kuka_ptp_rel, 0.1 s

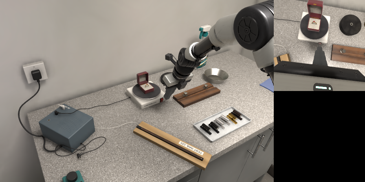R joints -4 38 -13 98 25 24 -26, 642 -50 71, 39 0 -92, 0 -100 0, 0. Torso joints 257. Camera -14 499 713, 70 -41 -59, -50 -87 1

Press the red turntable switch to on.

PTP_REL {A1 0.21, A2 1.27, A3 0.40, A4 -0.74, A5 0.17, A6 -0.58, A7 -0.04}
GRIP(0.3)
